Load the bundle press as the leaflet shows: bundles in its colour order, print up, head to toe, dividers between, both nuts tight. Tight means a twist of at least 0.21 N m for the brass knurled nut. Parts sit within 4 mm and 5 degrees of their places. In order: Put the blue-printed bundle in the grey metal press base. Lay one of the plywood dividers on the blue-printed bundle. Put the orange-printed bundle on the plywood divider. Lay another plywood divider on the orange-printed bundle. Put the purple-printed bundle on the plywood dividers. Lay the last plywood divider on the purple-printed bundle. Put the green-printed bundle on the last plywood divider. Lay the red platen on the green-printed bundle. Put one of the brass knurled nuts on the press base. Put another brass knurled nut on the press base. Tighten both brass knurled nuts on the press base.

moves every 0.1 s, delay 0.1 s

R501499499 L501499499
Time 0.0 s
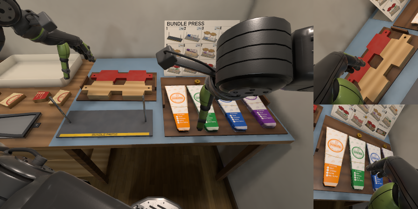C547 R533568305500600500538500592096t515488623i521606624m504606625r487607622l472604602e599518266 L435565350500600499461499408096t515512623i521394624m504394625r487393622l472396602e383562287 E523547

B501502504
B503506515
B505511530
B507517545
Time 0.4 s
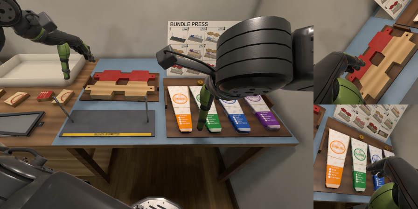C547 R532568306500600500538500592096t515488623i521606624m504606625r487607622l472604602e598518267 L435564350500600499461499408096t515512623i521394624m504394625r487393622l472396602e382562288 E523547

B508522556
B510526565
B510528570
B510528572
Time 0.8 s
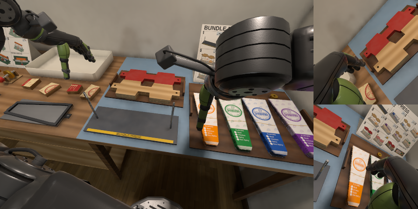C547 R532568306500600500538500592096t515488623i521606624m504606625r487607622l472604602e601518262 L435565350500600499461499408096t515512623i521394624m504394625r487393622l472396602e386562289 E523547

B510527570
B510525564
B509521555
B507517545
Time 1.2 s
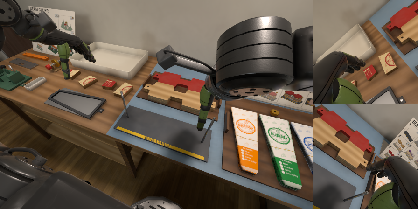C547 R533568305500600500538500592096t515488623i521606624m504606625r487607622l472604602e601518263 L436565350500600499461499408096t515512623i521394624m504394625r487393622l472396602e386562289 E523547

B505512531
B502506516
hold
hold
